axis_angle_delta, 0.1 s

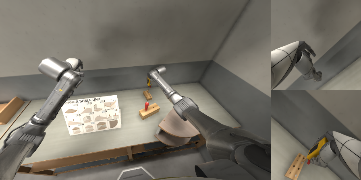R 833 -269 201, 4 1 -100, 98 17 5, 35, tips 14 23 134, 26 74 135, 6 75 135, -11 71 131. L 692 254 467, 42 13 -90, -91 9 -41, 42, tips 12 -11 131, 16 -91 132, 7 -47 80, -11 -44 71. Base. Head -9 45. Camera 139 -13 811, 70 -11 -71, -16 -99 0

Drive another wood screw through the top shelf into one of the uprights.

right position: 0.0 0.0 -0.6; rotation: -0.05 0.43 -0.90 0.3; gripper: 2.1; thumb: -0.1 4.9 -2.2; index: -0.4 -2.8 -1.1; middle: -0.1 -1.7 -0.6; ring: 0.1 -0.8 -0.2
left position: 0.0 0.0 0.0; gripper: 4.2; thumb: 0.0 0.0 0.0; index: -0.1 0.0 0.0; middle: 0.0 -0.1 0.0; ring: 0.0 0.0 0.0
base: 0.0 0.0 0.0
